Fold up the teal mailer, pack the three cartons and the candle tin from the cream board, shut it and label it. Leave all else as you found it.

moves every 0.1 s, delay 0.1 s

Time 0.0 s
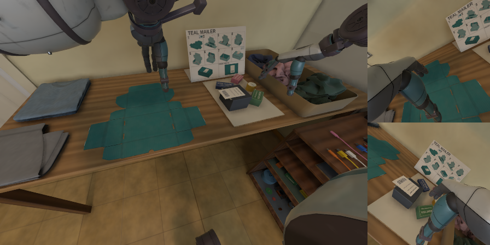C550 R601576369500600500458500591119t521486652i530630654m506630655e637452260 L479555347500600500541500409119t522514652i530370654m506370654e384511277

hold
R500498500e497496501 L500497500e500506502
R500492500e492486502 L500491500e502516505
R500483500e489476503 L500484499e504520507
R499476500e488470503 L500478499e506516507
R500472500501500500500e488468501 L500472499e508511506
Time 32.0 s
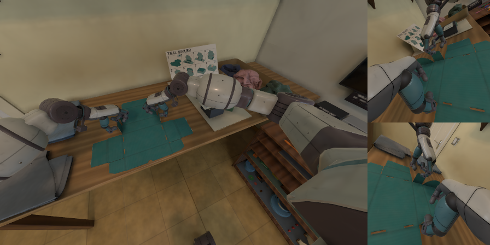C550 R462628370487599504402487514021t524529633i525587635m508554593e602584336 L415627350507599511440513421021t525471633i525413636m508446593e351578223

R546501462498481498500e540485484 L493500440498519500500
R545502463498481498500e538485483 L494502441498519499500
R544506463498481499500e535487482 L494505442498519499500
R541514463498482501500e533492479 L497514444499518498500
R537524464498483503500 L499524448500517496500
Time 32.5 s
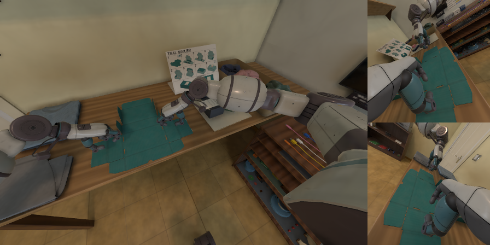C550 R487630349488599499403488479021t524529633i525587635m508554593e625577325 L412629319509599508416512447021t525471633i525413636m508446593e345574198

R531532467497485503500 L500532455500515495500
R524536474497488503500 L501535464500512496500
R515535483498493502500 L501535477500508497500
R507534492499497501500 L501534489e503509497
R498526496 L504526498
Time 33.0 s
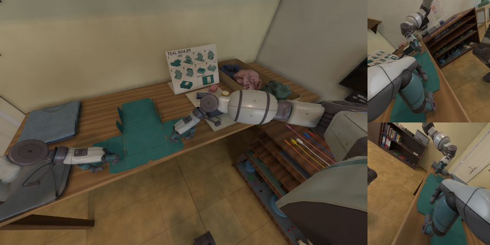C550 R497646338484598494409483463021t524529633i525587635m508554593e633580317 L413646303516598507409518463021t525471633i525413636m508446593e346578188

R490514496 L510514504
R487505494 L514504505
R487505494 L513504505t499500501
R490504496500499498500e491502507 L509503504499500502500
R493503497502499493500t501501502 L506502503497500507500
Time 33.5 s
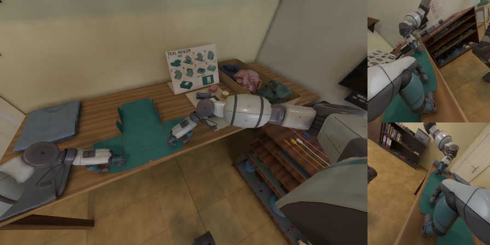C549 R493649337486599495408485463023t524527633i525587635m508554593e629582320 L416648305514599506409515463022t525472633i525413636m508446593e347580192

R493502497504499489500 L506501503495500511500t499499501
R494500497505500487500 L506499503494500513500
R494497497505500486500t500504499 L506496502494501514500t499497499
R495495497505500486500t500505498 L505494502494501514500
R495494497505500487500t500506497 L505494502495500513500t499495497e500493523
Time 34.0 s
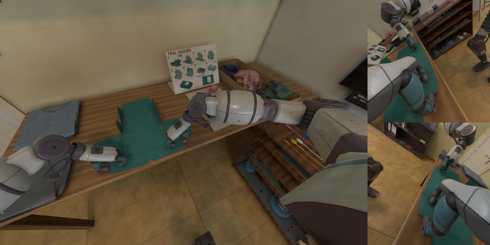C550 R492648336505600502408506462024t525525636i525586635m508554593e622582325 L417647305495600497407494463024t524474635i525414635m508446593e347578199

R495493497505500489500t500508497i500502501 L505493502496500511500t500494497
R495492497t499508496i499502501 L505492502t500493497
R496490497500500501500t499509496 L505490502500500499500t500493496i500499500
R496490498498500505500t499510495 L505491502502500495500t499492496
Ri500499500 L504494501t499491496
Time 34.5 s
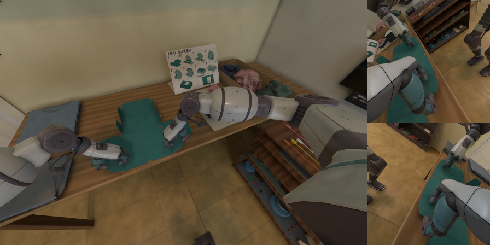C550 R492644335515599506409516463025t524526635i525588636m508554593e616581329 L418644305485599493409484463024t525474634i525413635m508446593e347576206

Rt500510495 Lt499491496
Rt500511496 Lt500491496i500501500
Rt500511496 Lt500490496
R496500498499500501500 L504500502501500499500t500490496
R494494497497500507500t500512496 L506495502503500493500t500490496
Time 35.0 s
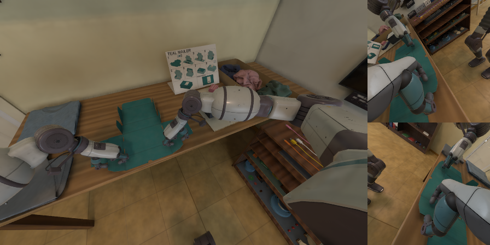C550 R491643336513599505408514463023t524527633i525587636m508554593e618580329 L418643306487599495408486463023t524473633i525413635m508446593e346576204

R492489496494500514500 L508489503505500486500t500489496
R489485495493500517500t499512496 L511485504506500483500
R487487495494501515500 L513486506506499485500
R483490496496507510500e505501496 L515490508504493490500t501490497
R482494498498515504500t501508500e502499500 L514494510502485496500t501493500
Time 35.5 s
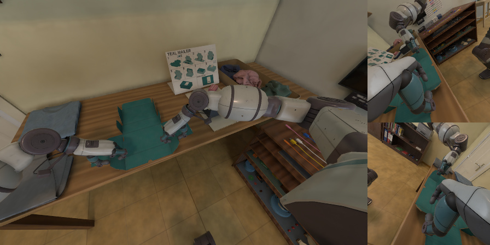C549 R487636334492600498407492464018t523532629i525587636m508554593e623580325 L422635308507600503408508461018t523468629i525413635m508446593e345576199

R481496498499519501500 L515495512500481499500
R481497498500520501500t500500504 L515496512501480499500t500500504e499497499
R481500498500519503500t499497505 L516499512502480498500t500503505
R481503498500519504500t499494505 L515503511503480497500t500505505
R481508496500519503500t499492505 L516507511502481497500t499506505
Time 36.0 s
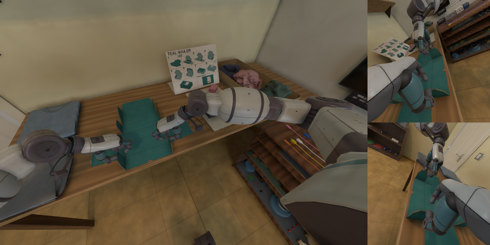C549 R477632333488599500401488498011t525539630i525587636m508554593e622582325 L430632313508599508428512432012t525462630i525413635m508446593e345575197

R480512497500520501500t498491506 L516511512502481498500t499508506
R482517498500520501500t498489506 L515517512501480500500t498510506
R483516498501520501500t499492503 L513519510501479500500t498510505
R489517498501521501500 L510517507502479500500t499506501
R494520499501521500500t500497500 L506519503502480500500
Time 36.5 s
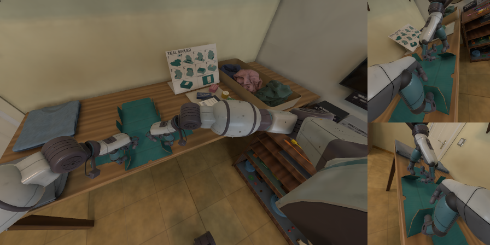C550 R469639331487599503406487532024t523526636i525587636m508554593e616595322 L437638318507599511455513411024t523474636i525413635m508446593e350586199

R499521501501520500500t500499499 L500520502501480501500t500501499
R501519502502518500500t500501499 L497519501501481501500t500499499
R501514502502512500500 L498514501501488501500e507514497
R500510500t501502499 L500509500501495501500t501498499
Rt501502499 L500504501t501498499
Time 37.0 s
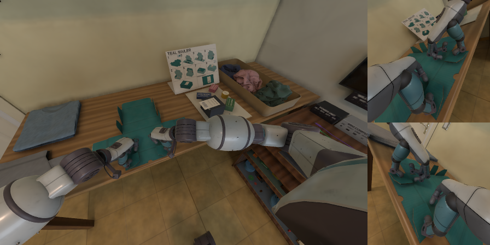C550 R469646332488599507416486553024t523527634i525587636m508554593e613605317 L436646319503599513477513404024t523473635i525413635m508446593e354595198

Rt501502499 Lt501498499
Rt502502500 Lt501498499
R499503501
hold
R500496500500499501500 L500497500t501503500i500496500
R500484500500495501500e504486508 L500489500t499508504i498492503
R501473500500491501500t501501501e506478513 L499481500500501500500t501514511i498492507
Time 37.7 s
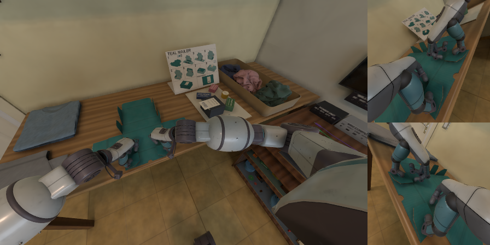C550 R469646332489599507416487553021t524529633i525587636m508554593e613605317 L436646319503599513478513403022t524471633i525413635m508446593e354595198

R501468500500489500500e505475515 L499478500500502500500t498517515i497490513
R502469499500490500500e505476513 L500479500500502500500t497513515i498493515
R501469499500490500500t499500500e504477512 L501479500500502499500t497508510i499489511
R503475499499490500500 L500480501500502500500t499507505
R505484500499489499500 L500482503499502500500t501508502i500488502
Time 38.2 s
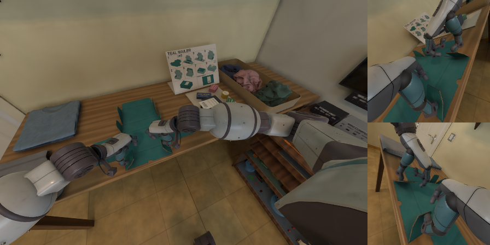C550 R470631331487599506408486536020t524530634i525587636m508554593e616592324 L436635319504599513475514404052t521492652i522395654m508446593e351589199

R506493500499489499500 L501484506499502500500t504509501i500488501
R506498499499489498500 L502487509498503500500t503510500i500488500
R507500498499490498500 L502490511498503501500t499508500i500492500
R507500498500490498500 L502494514497503501500
R508501499500490498500 L503497517497504501500
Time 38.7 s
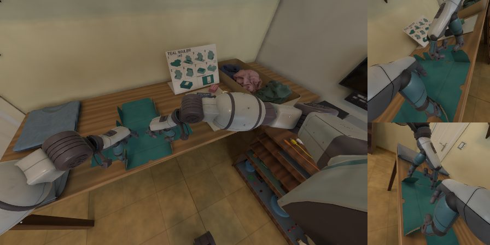C550 R473628331489599503403489521020t524530634i525587636m508554593e618587325 L437629322503599511471512405073t523505654i521378655m508446593e351587204

R508501499500489498500 L504499520496504501500
R507500499499489498500 L504501521496504501500
R507500498499490498500 L504503521496504501500
R507501498499490498500 L504504520497504501500
R507501498500490498500 L503505518497503502500e505498522
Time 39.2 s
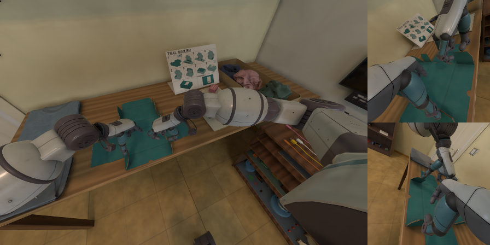C550 R476628330492600502400492502020t524530634i525587636m508554593e620583326 L438628331502600504464505407076t521508654i521377655m508446593e353588217

R507500498500489498500 L502506515497503501500
R507500498500489498500 L501507513498502501500
R507500498499490498500 L501510510
R507500498499490498500 L501510509500501500500
R507500498500490498500 L500511507500501500500
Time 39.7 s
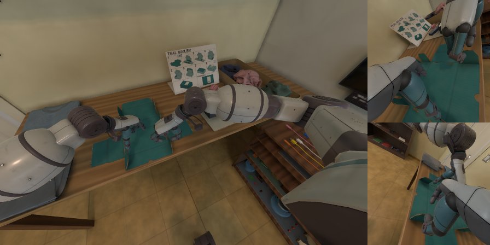C550 R480629329495600501401495484020t524530634i525587636m508554593e621580327 L439632338500600500460500408076t521507654i521377655m508446593e356588226

R507501498500489498500 L500512505
R506501498500490497500 L499513505
R506502499499491498500 L499514505
R505505499499493498500e498497503 L500514504
R504508499500495499500 L500514503
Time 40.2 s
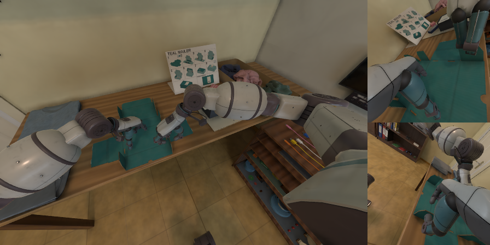C550 R484629328499600500406499467020t524530634i525587636m508554593e620579328 L439638341500600500459500409076t521507654i521377655m508446593e358591227

R502509499500497499500 L500514502
R502510500 L500514501
R501512501 L500515500
R501513501 L500515500
R501511500 L500517499t500497501i500502501
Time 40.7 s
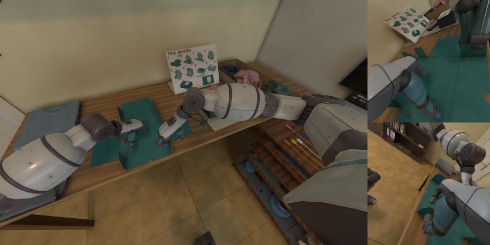C550 R485634328500600500407500462020t524530634i525587636m508554593e620579328 L439644343500600500459501409076t521508653i521377655m508446593e359594227

R500507501 Lt500492502i500507502m500500497
Lt501487503i501511503m500501496
Lt502483503i502515503
Lt502481503i502516503m500500496
L498517498t502480503i502516503m500500496
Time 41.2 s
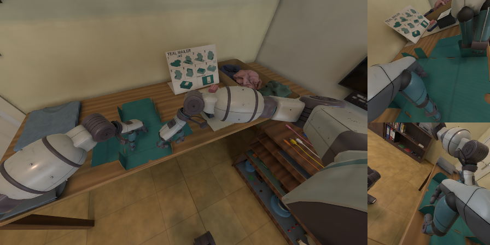C549 R485636328500600500407500462020t524530634i525587636m508554593e619581328 L439644343500600501459501409075t520508653i520380655m508446589e359594228

Lm500500496
R499501502 Lt501481503i501513502m500500496
R498501503 Lt501484503i501511502m501500496
Lt501485503i501510502m501500496
Lt501486503i501508502m500500496
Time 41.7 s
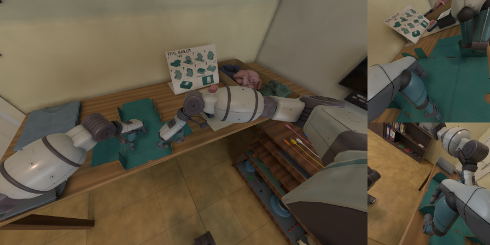C549 R485636328500600500407500462020t524530634i525587636m508554593e619581328 L439644343500600501459501409074t520508653i520382656m509446583e359594228

R499501502 Lm500499497
hold
Rt500501500i500498500 Lt501485503i501511502m500498499
R498501501t500505500i501495500 Lt502485502i502512502
R497501501i501495500
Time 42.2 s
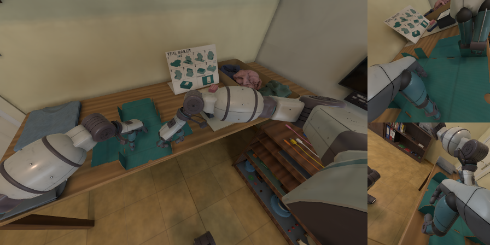C549 R485636328500600500407500462019t524530634i525586636m508554593e619581328 L439644343500600501459501409074t520507654i520380655m509444579e359594228

R497501501i501495500
Ri500495500 Lt501486502i501512502
Rt500501500i500495500 Lt501489502i501509502
Rt500502500i500495500 Lt501492502i501506502
Rt500503500i501495500 Lt501494501i501504501
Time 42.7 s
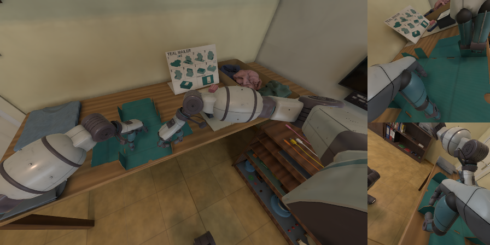C549 R484636328500600500407500462010t524535634i526578636m508554593e619581328 L439644343500600501459501409075t520508653i520379655m509444579e359594228

Rt500504500i501495500 Lt501495501i501503501m500501502
Ri501495500 Lt501494501
Rt500504500i500495500 Lt501495501m500501503
Rt500504500i500495500 Li501502500
Rt500505500i500495500 Lm500500502
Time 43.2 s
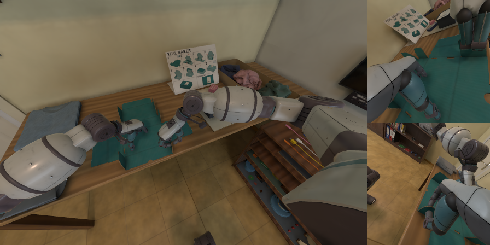C549 R484636328500600500407500462002t524540634i527570636m508554593e619581328 L439644343500600501459501409075t520508653i520380655m509445581e359594228

Rt500505499i501496499 Lm500500502
Rt500505499 Lt501495501m500500502
Rt500505500i500498500 Li501500500
Rt501503498i501496498m500500499 Lm500500502
Rt502508495i502490494m500500496 Lt501495501i501499500
Rt502513492i503485491 Lt501496501
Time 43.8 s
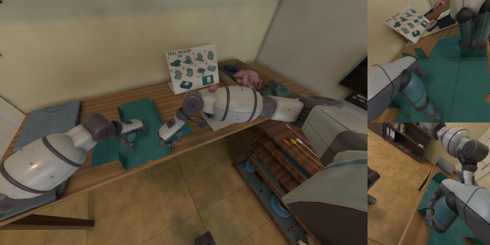C549 R484636328500600500407500462000t524546634i528567636m508554593e619581328 L439644343500600501459501409075t520509653i520381656m509445584e359594228

Rm500500496 Lm500501501
R499500502t502514493i503485491m500500496 Li501499500m500501502
R496495510i503485491m500500496 Lt501497501
R492489521m500500496 Lm500500502
R489488530m500500496
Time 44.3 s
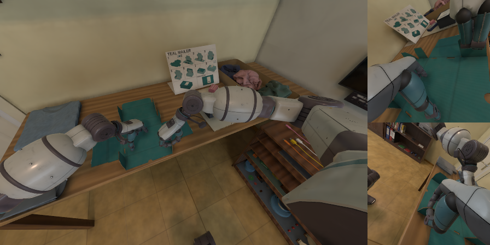C549 R483635330499600500407499462000t524546633i528565636m509554586e617581330 L439644343500600501459501409075t520508653i521379655m509446587e359594228

R487491535 Lt501497501i501501500
R486497536m500500496e481499512 Lt501496501i501503501m500500499
R485504536e480501511 Lt500496501m500500498
R486511534e481504509 Lm500500497
R487516533m500501498e481507507 Li502505501
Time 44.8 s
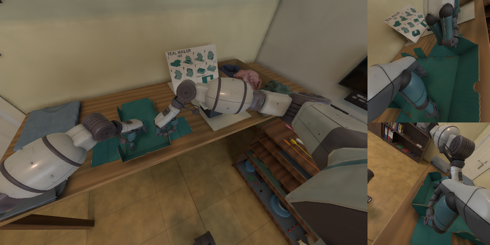C549 R477632343500600499407499462000t524546633i528565635m509554581e610581334 L439644343500600500460500408074t521506654i520377655m509446587e359594228

R489518527 Lt501494501i502506502m500499497
R492517520t501512494i502488492 Li502507502m500500497
R495512512t500505498i501495497m500500501 Li502506502m500500497
Rt499500500i499500500m500499501 Lt500495501m500500498
Rt499499500i498501500 Li502505501
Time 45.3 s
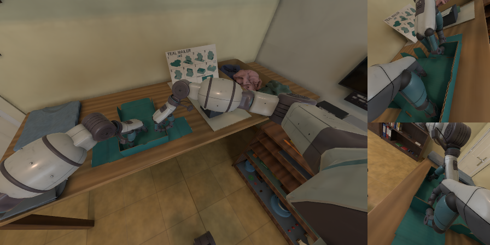C549 R473638353500600499407499462000t525546633i530565635m509555579e603584336 L439644343500600500460500409074t521506653i520378655m509446582e359594228

Rt500499500 Lt500496501
Rt500499500i500501500 Lm500500501
Rt500498500i499502500
Rt500493500i499508500m500500503 Lt500493501
Rt500491500i498512500m500500507 Li501504501m500500499
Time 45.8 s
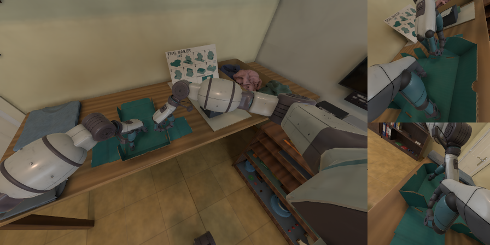C549 R473639354500600500407500462000t524544633i527567635m509555580e603584336 L439644343500600501460501408074t521508653i520380655m509445582e359594228

Rt500489502i499513500m500500507 Lt500492502m500499498
Rt500489502i499512500m500500508 Lt501493502i502503501
Rt500491500i499509500m500500506 Lt501494502i502502501
Rt500496499m500500505 Lt501493501i502504501
Lt500489502i502508502
